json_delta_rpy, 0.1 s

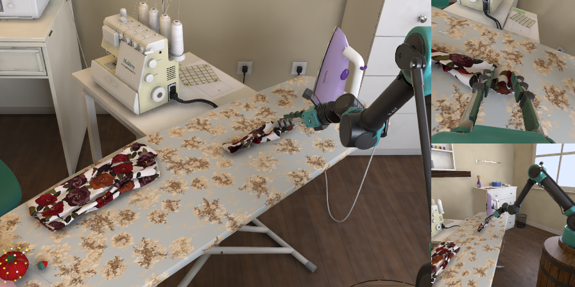R 1013 106 34, 60 56 -57, 68 -73 0, 40. Camera -213 452 912, 78 -8 -62, -6 -100 4

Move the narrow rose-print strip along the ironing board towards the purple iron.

{"arm": {"position": {"x": -1.0, "y": -0.7, "z": 8.2}, "grip": 0.69}}
